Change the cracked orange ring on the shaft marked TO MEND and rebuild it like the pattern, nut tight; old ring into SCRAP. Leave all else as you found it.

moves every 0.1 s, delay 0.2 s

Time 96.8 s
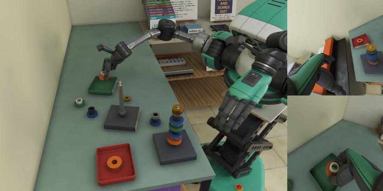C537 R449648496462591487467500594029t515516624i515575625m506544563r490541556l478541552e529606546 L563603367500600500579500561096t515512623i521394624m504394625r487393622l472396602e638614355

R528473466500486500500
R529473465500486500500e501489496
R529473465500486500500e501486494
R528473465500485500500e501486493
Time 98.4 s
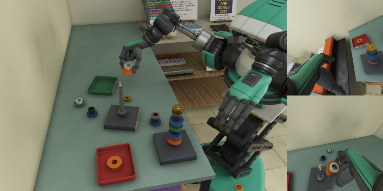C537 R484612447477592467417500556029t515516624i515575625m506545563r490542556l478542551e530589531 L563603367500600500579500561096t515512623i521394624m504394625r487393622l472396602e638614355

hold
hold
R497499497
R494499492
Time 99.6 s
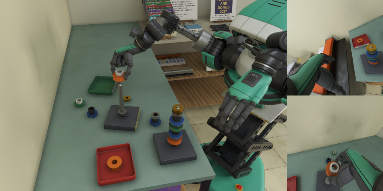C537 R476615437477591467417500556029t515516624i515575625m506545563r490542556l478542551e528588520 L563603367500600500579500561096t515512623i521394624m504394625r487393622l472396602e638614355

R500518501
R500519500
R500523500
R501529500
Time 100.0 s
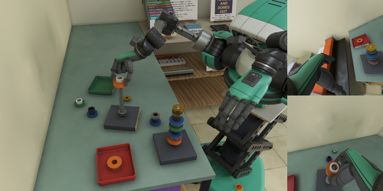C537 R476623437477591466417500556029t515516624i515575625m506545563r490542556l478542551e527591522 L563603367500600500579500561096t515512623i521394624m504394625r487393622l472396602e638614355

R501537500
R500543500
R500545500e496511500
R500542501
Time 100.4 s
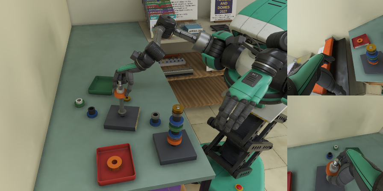C537 R476636437477591466417500556029t515516624i515575625m506545563r490542556l478542551e525594522 L563603367500600500579500561096t515512623i521394624m504394625r487393622l472396602e638614355

R500533501
R500524500
R501516500
R501510500t501515498i502486498r500501500
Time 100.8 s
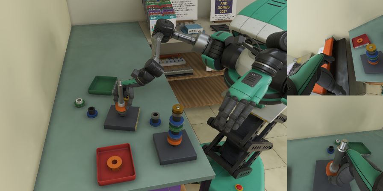C537 R476653437477591466417500556029t515516624i515575625m506545563r490542556l478542551e523599522 L563603367500600500579500561096t515512623i521394624m504394625r487393622l472396602e638614355

R500505501t500505500i500495500
Rt500499500i500501500r500499500
Rt500499500i500501500r500499500
Rt500498500i500501500
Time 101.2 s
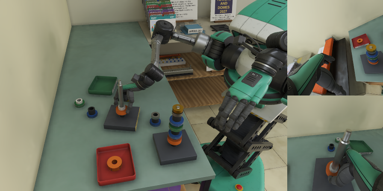C537 R476657437477591466417500556030t515515625i515576626m506545563r490543556l478542551e523601522 L563603367500600500579500561096t515512623i521394624m504394625r487393622l472396602e638614355

Rt500499500
Rt500498500i500502500
Rt500497500i500503500
R500498500t500498500m500500501r500500501l500500501
Rt500494500i500508500m500499505r500499502l500498504
Rt500494500i500509500m500500506r500499506l501497504
Rm500500506l501499503
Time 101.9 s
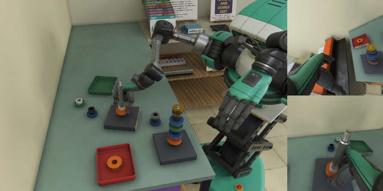C537 R476657437477591466417500556038t515510625i515581626m506545564r490541557l478541552e523601522 L563603367500600500579500561096t515512623i521394624m504394625r487393622l472396602e638614355

Rm500500506
R501499500m500499505r500500502l500500502
Rr500500502
Rr500500502
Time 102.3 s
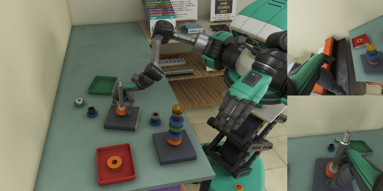C537 R476657437477591466417500556046t515505625i515588626m506544572r490541562l478540555e523601522 L563603367500600500579500561096t515512623i521394624m504394625r487393622l472396602e638614355

Rm500500501r500500502l500500502
Rr500500502
Rr500500502
Rt500497500i500504500l501500501
R503498505
R508496511t500497500
R514494521
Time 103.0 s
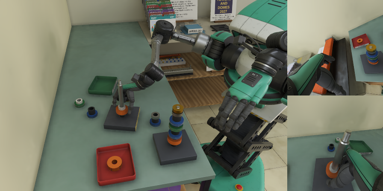C537 R476657438477591466417500556050t515503625i515591626m506544574r490541566l479540559e523601523 L563603367500600500579500561096t515512623i521394624m504394625r487393622l472396602e638614355

R515492529t500501500i500498500
R507493533499499501500t500504500i500496500
R494496533497498502500t500501500i500499500
R478500534495498502500t500505500i500495500
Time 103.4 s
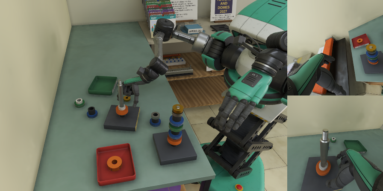C537 R481654449476591465417500556049t515503625i515590626m506544574r490541566l479540559e526603535 L563603367500600500579500561096t515512623i521394624m504394625r487393622l472396602e638614355

R466503532494497503500t500499500i500501500
R457504523493497505500
R452504512493497505500e504506508
R451504498493496505500e496499493
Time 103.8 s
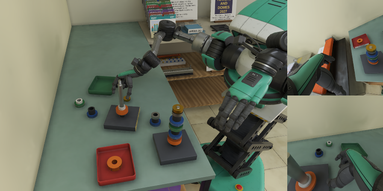C537 R470654460475587458415501553046t515505625i515589626m506544574r490541566l479540559e529608547 L563603367500600500579500561096t515512623i521394624m504394625r487393622l472396602e638614355

R453504487493496505500
R461511482495498503500
R471516480497499502500
R483515484498500502500
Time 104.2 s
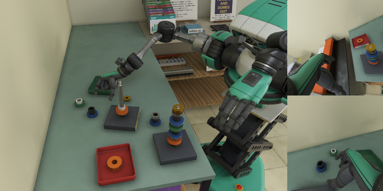C537 R449656458472581448412501548049t515503625i515590626m506544574r490541566l479540559e528610546 L563603367500600500579500561096t515512623i521394624m504394625r487393622l472396602e638614355

R492511489
R498506494
hold
hold
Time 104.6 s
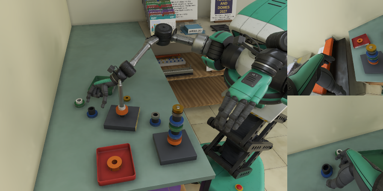C537 R443663452471579446412500548049t515503625i515590626m506544574r490541566l479540559e524611537 L563603367500600500579500561096t515512623i521394624m504394625r487393622l472396602e638614355

R500499499
R500500499t500502500i500498500
R499503496
R498508493t501509500i501492500m500500498r500500499l500500499
R495514489t500499500i500501500m499500500r500499500l500499501
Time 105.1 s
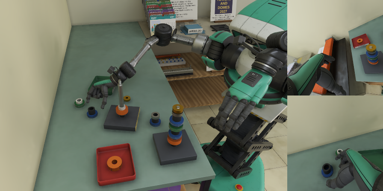C537 R443663452471579446412500548048t515504625i515590626m506544574r490541566l479540559e524611537 L563603367500600500579500561096t515512623i521394624m504394625r487393622l472396602e638614355

R494518487t500507500i501493500m500500499r500500499l500499500
R494515489t500498500i500502500m500500501r500500501l500500501
R496511492t500499500
hold
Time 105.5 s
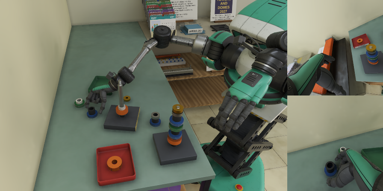C537 R440669447471579446412500548040t515509625i515584626m506544573r490540565l478539559e522613530 L563603367500600500579500561096t515512623i521394624m504394625r487393622l472396602e638614355

R500501499
hold
hold
R499500501t499507500i500493500m500500499r500500498l501500499
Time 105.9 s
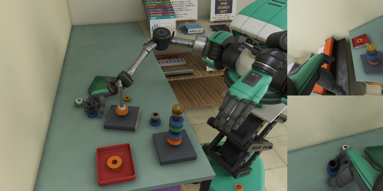C537 R440671445471579446412500548043t516507625i515587626m506544574r490540566l478539560e522613528 L563603367500600500579500561096t515512623i521394624m504394625r487393622l472396602e638614355

R498499502t500514499i501486499m500500497r500500497l501500497
Rt500521498i501480498
Rt500521497i501480497m500500497r500500497l501500497
Rt500519496i501482496m500500497r500500497
Rt501519496i502482496m500500497l501500498
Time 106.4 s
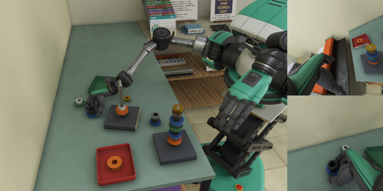C537 R439671446471579446412500548026t516518624i516575625m506544571r490540564l479539557e522613528 L563603367500600500579500561096t515512623i521394624m504394625r487393622l472396602e638614355

Rt501520496i502481496m500500497r500500497l500500498
R500495500m500500497l500500498
R500489500m500500497r500501497l500500498
R501479500e502491503
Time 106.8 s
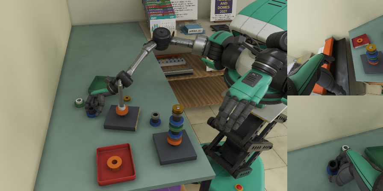C537 R439671446471579446412500548025t516519624i515575625m506544568r490540561l479539555e522613528 L563603367500600500579500561096t515512623i521394624m504394625r487393622l472396602e638614355

R502471501m500500497r500501498l500501498e502488503
R507465501e504488508
R515462502e506489514
R525462503m500501499r499501499l500501499e507490518
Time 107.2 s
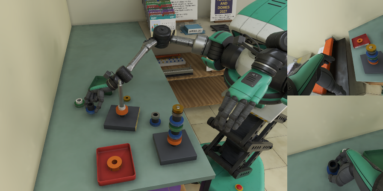C537 R439663446471579446412500548025t515519624i515575625m506544565r490541558l479540553e522610530 L563603367500600500579500561096t515512623i521394624m504394625r487393622l472396602e638614355

R533464505e510490521
R537466506500499500500
R539467505r500501499l500501500
R539466505
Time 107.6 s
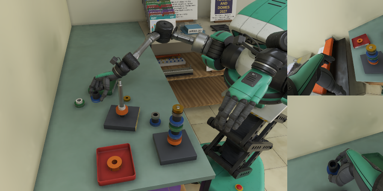C537 R449647447470579446412500548026t515519624i515575625m506545563r490542557l478541551e525605537 L563603367500600500579500561096t515512623i521394624m504394625r487393622l472396602e638614355

R538466505
R539466505
R538467505
R536469505
